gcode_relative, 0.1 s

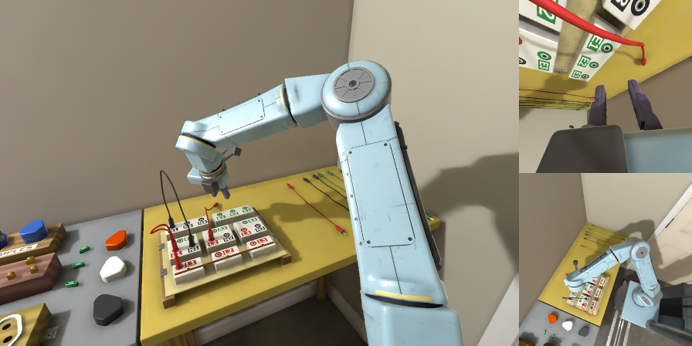R 580 68 103, 29 -29 -91, 71 71 0, 30. Camera 0 198 426, 84 -35 -41, -39 -92 -4

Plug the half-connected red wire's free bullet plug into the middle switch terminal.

G91 G1 X6.1 Y-1.4 Z-1.3 A-1.3 B-1.5 C4.0 S29.5
